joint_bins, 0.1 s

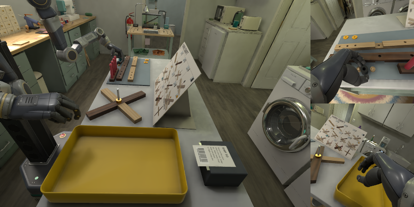R joints 18 11 45 108 58 -100 -51, 386 -354 953, 39 34 -86, 88 13 45, 12, tips 15 33 124, 24 60 126, 6 60 125, -10 40 66, -21 39 60. L joints 38 14 26 87 36 -87 -31, 384 436 830, 16 -44 -88, -94 -34 0, 32, tips 15 -23 124, 23 -70 125, 6 -69 125, -10 -41 66, -21 -39 59. Torso joints 602. Base. Camera 615 -716 1276, 6 81 -58, 100 -2 6

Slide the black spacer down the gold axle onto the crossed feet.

128 128 128 128 128 128 128 33 128 128 128 128 128 128 128 128 128 128 128 128 128 128 128 128 128 128 128 128 128 128 66 128 127 128 128 130 128 128 127 128 128 128 128 128 128 128 128 128 128 128
